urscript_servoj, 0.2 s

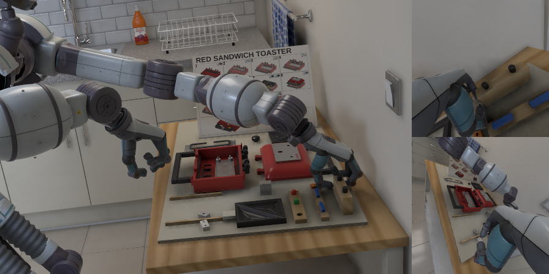R joints 97 93 -72 133 90 -51 -2, 516 -342 181, 0 0 -100, 75 67 0, 3, tips 24 41 134, 27 75 135, 9 54 93. L joints 102 -8 -81 35 42 -57 53, 992 -179 14, 2 0 -100, -100 0 -2, 9, tips 24 -37 134, 26 -79 136, 9 -54 93. Torso joints 435. Base. Camera 740 -1639 754, -6 93 -35, 99 2 -11
servoj([1.6849, 1.6268, -1.2495, 2.3237, 1.5751, -0.8832, -0.0380]) # right
rq_move(248) # right
set_thumb([0.024, 0.041, 0.134]) # right
set_index([0.027, 0.075, 0.135]) # right
set_middle([0.009, 0.054, 0.093]) # right
servoj([1.7771, -0.1341, -1.4172, 0.6110, 0.7388, -0.9980, 0.9308]) # left
rq_move(236) # left
set_thumb([0.024, -0.037, 0.134]) # left
set_index([0.026, -0.079, 0.136]) # left
set_middle([0.009, -0.054, 0.093]) # left
set_torso([0.435])
set_base([0.000, 0.000, 0.0000])

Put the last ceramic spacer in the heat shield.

set_thumb([0.025, 0.041, 0.134]) # right
set_index([0.026, 0.076, 0.135]) # right
set_middle([0.009, 0.054, 0.092]) # right
servoj([1.7772, -0.1337, -1.4172, 0.6119, 0.7387, -0.9983, 0.9312]) # left
rq_move(253) # left
set_thumb([0.024, -0.044, 0.134]) # left
set_index([0.026, -0.074, 0.136]) # left
set_middle([0.008, -0.054, 0.093]) # left
set_base([0.000, 0.000, 0.0001])
